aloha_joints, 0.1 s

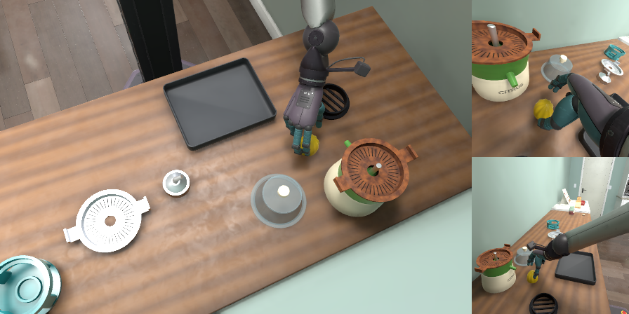R joints -66 76 -51 88 21 17 94, 615 206 60, 30 17 -94, 58 -82 4, 72, tips 15 3 124, 23 90 125, 6 91 125, -10 40 66, -21 39 60. Torso joints 817. Camera 864 -156 847, -32 20 -92, 42 91 5
[-1.147, 1.330, -0.896, 1.543, 0.363, 0.305, 1.636, 0.75, 0.015, 0.003, 0.124, 0.023, 0.090, 0.125, 0.006, 0.091, 0.125, -0.010, 0.040, 0.066, -0.021, 0.039, 0.060, 0.817]

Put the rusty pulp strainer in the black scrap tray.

[-1.138, 1.211, -0.945, 1.515, 0.321, 0.414, 1.575, 0.76, 0.015, 0.003, 0.124, 0.023, 0.090, 0.125, 0.006, 0.091, 0.125, -0.010, 0.040, 0.066, -0.021, 0.039, 0.060, 0.817]
